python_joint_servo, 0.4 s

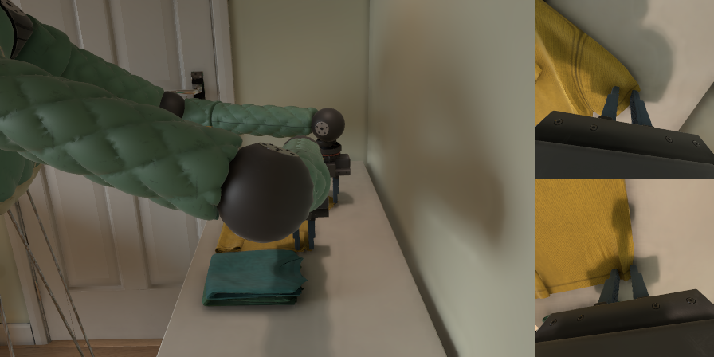R joints 70 22 -96 96 69 -79 -2, 708 55 775, 0 0 -100, 98 -19 0, 20. L joints 48 41 -57 87 59 -90 116, 833 299 775, 1 0 -100, 98 -20 1, 21. Torso joints 724. Base. Camera 493 -974 1314, 13 93 -34, 99 -15 -5
right.servo_j([1.228, 0.389, -1.676, 1.681, 1.210, -1.377, -0.030])
right.gripper.move(0.020)
left.servo_j([0.840, 0.712, -0.994, 1.523, 1.026, -1.577, 2.020])
left.gripper.move(0.021)
torso.move(0.724)
base.move(0.000, 0.000, 0.000)

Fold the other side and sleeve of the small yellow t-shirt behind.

right.servo_j([1.226, 0.389, -1.677, 1.685, 1.208, -1.378, -0.027])
right.gripper.move(0.014)
left.servo_j([0.838, 0.713, -0.992, 1.523, 1.028, -1.577, 2.019])
left.gripper.move(0.012)
